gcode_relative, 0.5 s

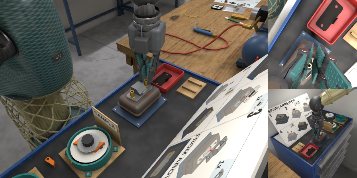R 702 -106 90, 1 1 -100, 99 11 1, 9. Camera 893 -517 438, -38 64 -67, 88 46 -5

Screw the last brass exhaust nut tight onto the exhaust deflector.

G91 G1 X17.2 Y-9.1 Z0.2 A-0.1 B0.2 C-53.9 S0.3
